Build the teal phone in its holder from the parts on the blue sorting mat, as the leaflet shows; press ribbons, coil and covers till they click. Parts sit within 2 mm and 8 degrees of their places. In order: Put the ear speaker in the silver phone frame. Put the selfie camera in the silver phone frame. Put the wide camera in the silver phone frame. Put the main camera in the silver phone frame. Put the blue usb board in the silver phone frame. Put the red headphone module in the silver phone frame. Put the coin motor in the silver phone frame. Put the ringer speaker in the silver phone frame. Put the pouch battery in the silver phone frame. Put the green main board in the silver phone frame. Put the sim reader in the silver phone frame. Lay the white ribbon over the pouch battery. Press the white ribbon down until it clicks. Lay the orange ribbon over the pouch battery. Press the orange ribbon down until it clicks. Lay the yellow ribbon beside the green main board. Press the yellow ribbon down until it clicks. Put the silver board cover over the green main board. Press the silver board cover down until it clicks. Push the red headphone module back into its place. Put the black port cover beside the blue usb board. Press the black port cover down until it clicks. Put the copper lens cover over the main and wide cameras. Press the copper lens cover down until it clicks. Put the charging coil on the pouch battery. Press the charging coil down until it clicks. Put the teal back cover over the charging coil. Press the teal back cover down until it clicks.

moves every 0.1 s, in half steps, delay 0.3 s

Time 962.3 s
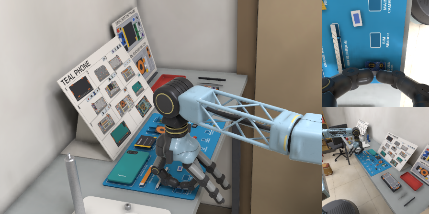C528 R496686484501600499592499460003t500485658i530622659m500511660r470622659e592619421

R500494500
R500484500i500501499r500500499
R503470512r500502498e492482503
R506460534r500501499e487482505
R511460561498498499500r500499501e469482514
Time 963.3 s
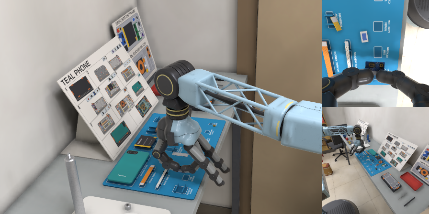C528 R498677494501600498592498461003t500485658i530619662m500511660r470619661e587614423

R521490614501498498500e432492541
R521492614501498498500e431494547
R519494613e428496554
R519494613500498500500e429494557
R521496614e429492561
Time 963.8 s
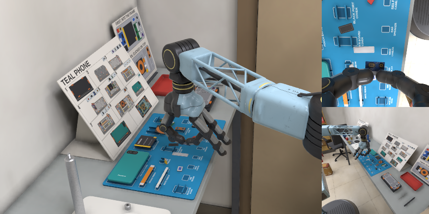C528 R503672522501600497593498463003t500485658i530618662m500511660r470619662e572610431

R523500615e428498567
R521500614501498498500e426500576
R521504614e428498581
R521506614500498500500e430498586
R522506612e434502588
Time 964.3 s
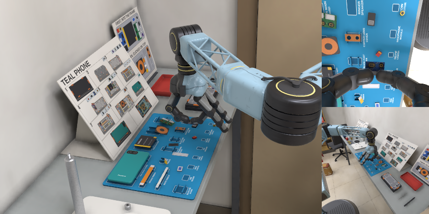C528 R508671551501600497593498464003t500485658i530618662m500511660r470619662e554608447

R520506611500498500500e438502592
R519512613
R521518610e445510596
R519516604500500500500e452510597
R517526586e464520576
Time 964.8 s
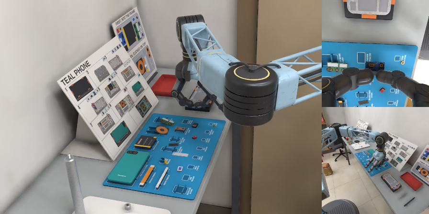C528 R513672579501600495594497466003t500485658i530618662m500511660r470619662e536608468

R510532558e477520553
R504520529e489510523
Re497506507
hold
R500498500
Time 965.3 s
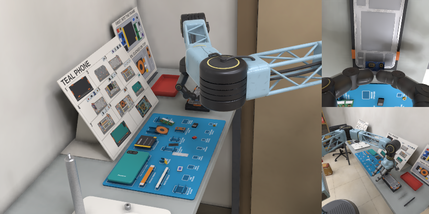C528 R517678602502600494594496467003t500485658i530618663m500511660r470619662e526610490

hold
R502500501500498500500
R501506498
R501510498497498501500
R500512500
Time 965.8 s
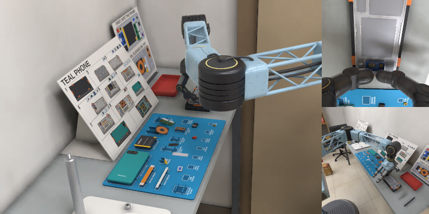C528 R517680603501600495594497467003t500485658i530618663m500511660r470619662e525611491

R502508501
R500506500
hold
R499502502
R498502504
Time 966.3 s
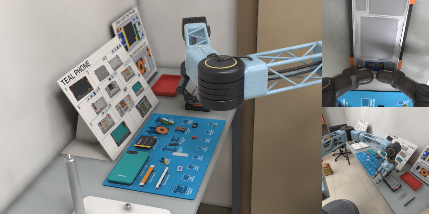C528 R518682603501600494595497468003t500485658i530618663m500511660r470619662e525611491

hold
R498502504e499506502
R501502503504500500500m500498499e503516493
R501502503510500503500
R501502498
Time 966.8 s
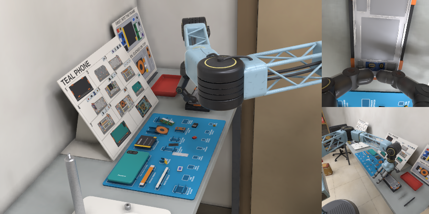C528 R517682604501600494595497468003t500485658i530618663m500511660r470619662e525611492

R502502496505500503500t500501500i500504497m500498499
Rt500500499i500504496m500500499r500501499
Rt500498500i500505496m500503500r500504497
Rt500496500i500504496m500506500r500506495
hold
